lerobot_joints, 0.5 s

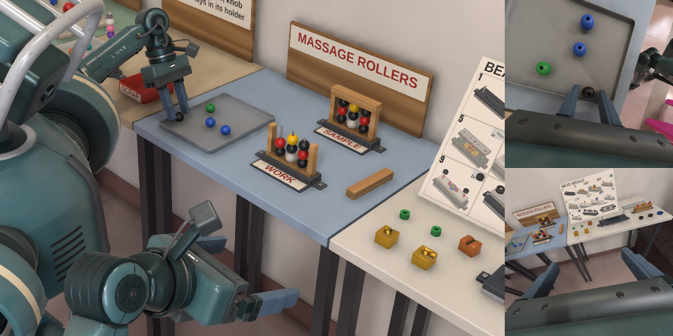R joints 50 58 -6 141 -91 76 23, 374 -157 274, 62 66 -42, 73 -68 0, 110. L joints -47 53 81 85 -95 109 -72, 172 650 28, 30 -24 -92, -58 -81 3, 33. Torso joints 277. Base. Camera 385 -776 820, -2 84 -55, 100 5 4
{"right_j1.pos": 50.0, "right_j2.pos": 58.4, "right_j3.pos": -5.6, "right_j4.pos": 140.7, "right_j5.pos": -91.2, "right_j6.pos": 76.0, "right_j7.pos": 22.6, "right_grip.pos": 100, "left_j1.pos": -46.6, "left_j2.pos": 52.8, "left_j3.pos": 81.0, "left_j4.pos": 85.3, "left_j5.pos": -95.2, "left_j6.pos": 109.3, "left_j7.pos": -72.3, "left_grip.pos": 30, "t1.pos": 276.8, "forward.pos": 0.0, "left.pos": 0.0, "turn_left.pos": 0.0}

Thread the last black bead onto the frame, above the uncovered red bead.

{"right_j1.pos": 50.0, "right_j2.pos": 58.4, "right_j3.pos": -5.6, "right_j4.pos": 140.7, "right_j5.pos": -91.3, "right_j6.pos": 76.0, "right_j7.pos": 22.6, "right_grip.pos": 100, "left_j1.pos": -46.5, "left_j2.pos": 52.3, "left_j3.pos": 80.0, "left_j4.pos": 85.3, "left_j5.pos": -95.4, "left_j6.pos": 108.3, "left_j7.pos": -72.8, "left_grip.pos": 0, "t1.pos": 276.8, "forward.pos": 0.0, "left.pos": 0.0, "turn_left.pos": 0.0}
